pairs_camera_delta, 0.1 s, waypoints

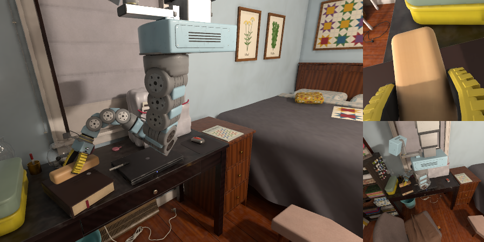R -491 216 850, -35 90 -24, -81 -17 56, 58. Base. Camera 596, -3 -95 -32

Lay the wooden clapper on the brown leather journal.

position x=+0 y=+0 z=+0 rotation rx=-0.2 ry=+0.5 rz=+0.0 grip=-10 | base forward=+22 left=+1 turn_left=+0.0
